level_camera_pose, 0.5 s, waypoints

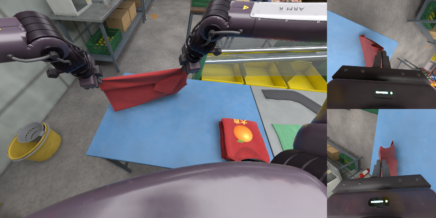R 100 384 491, -11 87 49, 19 50 -85, 4. L -284 384 407, -11 87 49, -19 -50 85, 3. Base. Camera 622, 0 83 56, 100 0 0
R525596373489587549519550415004 L429596352489587549481450585003 B500500500

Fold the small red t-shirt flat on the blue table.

R527609362490587549519550415000 L431608341489587549482450585001
